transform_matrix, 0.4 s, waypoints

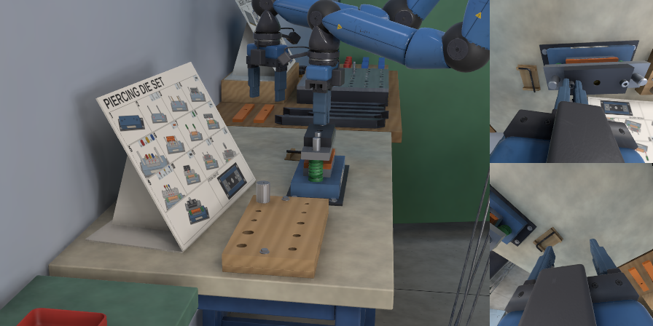R 600 -240 157, 0 0 -100, 78 -62 0, 70. L 477 -55 138, 1 0 -100, 36 93 0, 11. Base. Camera 579 1573 513, 4 -96 -28, -100 -4 -1
right matrix: 0.622 0.783 0.000 0.600 0.783 -0.622 0.003 -0.240 0.003 -0.002 -1.000 0.157; gripper: 0.070
left matrix: -0.932 0.361 0.009 0.477 0.361 0.932 -0.001 -0.055 -0.009 0.002 -1.000 0.138; gripper: 0.011
base: 0.000 0.000 0.000

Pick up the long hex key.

right matrix: 0.622 0.783 0.000 0.600 0.783 -0.622 0.004 -0.241 0.003 -0.002 -1.000 0.157
left matrix: -0.933 0.359 0.010 0.476 0.359 0.933 -0.005 -0.056 -0.011 -0.001 -1.000 0.138; gripper: 0.027
